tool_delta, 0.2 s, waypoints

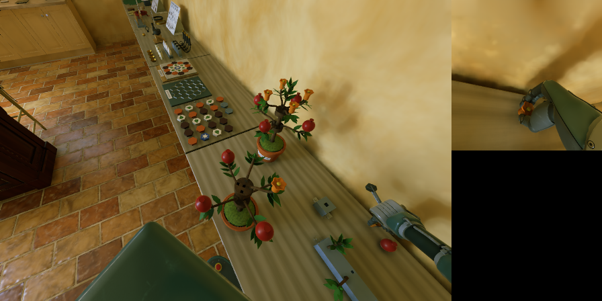R 624 735 177, 0 100 0, 100 0 3, 11, tips 15 31 124, 24 56 126, 7 58 125, -10 40 59, -21 40 53. Base. Camera 1595, 0 79 61, 100 0 0

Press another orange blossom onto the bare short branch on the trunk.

R502492485500499500490t502509498i498493498m500497498r500501499l500501498 B500500500
